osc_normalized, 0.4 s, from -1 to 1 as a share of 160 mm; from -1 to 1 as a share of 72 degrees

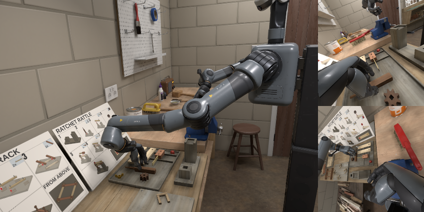R 367 31 210, -60 74 -29, 64 23 -73, 23, tips 17 27 123, 25 67 125, 6 67 124, -14 67 121. L 522 410 9, -25 -13 -96, -24 97 -7, 30, tips 17 -24 124, 26 -70 125, 6 -70 125, -13 -40 67. Base. Camera -35 1103 538, 52 -81 -28, -85 -53 -5

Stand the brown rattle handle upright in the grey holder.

[0.000, 0.000, 0.000, 0.000, 0.000, 0.000, 0.51, 0.000, 0.000, 0.000, 0.000, 0.000, 0.000, 0.000, 0.000, 0.000, 0.000, 0.000, 0.000, 0.003, 0.011, -0.115, 0.001, -0.006, -0.002, 0.50, 0.000, -0.015, 0.000, 0.002, 0.012, -0.002, 0.000, 0.014, -0.002, 0.000, 0.006, -0.001, 0.000, 0.000, 0.000]
